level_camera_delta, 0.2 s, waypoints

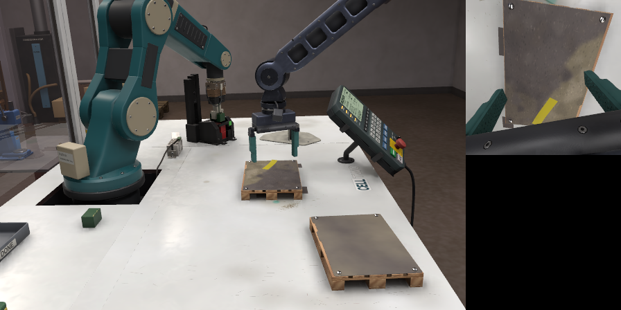R 98 390 1192, 0 100 0, -96 0 -27, 110. Camera 482, -1 31 95, 100 5 0

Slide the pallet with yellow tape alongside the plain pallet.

R503501559500519500500
